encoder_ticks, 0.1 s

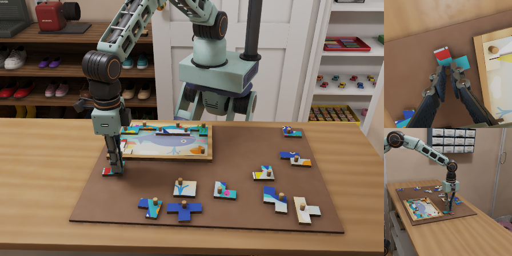R joints 1 51 1 68 -1 61 66, 656 1 43, 0 0 -100, -91 -42 0, 10. Torso joints 309. Base. Camera 1217 507 618, -76 -37 -54, -44 90 0
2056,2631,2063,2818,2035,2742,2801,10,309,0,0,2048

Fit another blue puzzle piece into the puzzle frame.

2056,2623,2063,2815,2035,2752,2801,0,309,0,0,2048
